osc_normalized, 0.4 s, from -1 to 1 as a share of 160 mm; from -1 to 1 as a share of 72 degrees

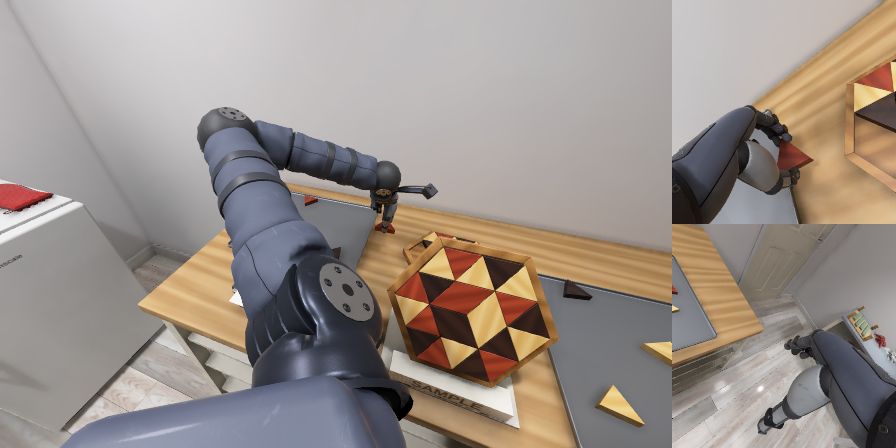R 598 -216 341, 0 0 -100, 100 0 0, 96, tips 15 -12 123, 21 106 124, 4 106 125, -13 107 122, -28 104 102. L 316 639 80, 0 0 -100, -46 -89 0, 36, tips 14 -20 124, 24 -71 126, 6 -72 125, -10 -40 60, -21 -39 54. Base. Head 80 37. Camera 66 86 525, 14 78 -61, 98 -18 0

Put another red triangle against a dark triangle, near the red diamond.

[0.000, 0.000, 0.000, 0.000, 0.000, 0.000, -1.00, 0.000, 0.000, 0.000, 0.000, 0.000, 0.000, 0.000, 0.000, 0.000, 0.000, 0.000, 0.000, 0.000, 0.000, 0.000, 0.434, -0.264, -0.053, -0.002, -0.004, -0.056, 0.55, 0.002, 0.028, 0.007, 0.006, -0.012, 0.000, -0.001, -0.017, 0.000, -0.005, -0.006, 0.002, 0.000, -0.006, 0.001, 0.000, 0.000, 0.000, 0.000, 0.000]
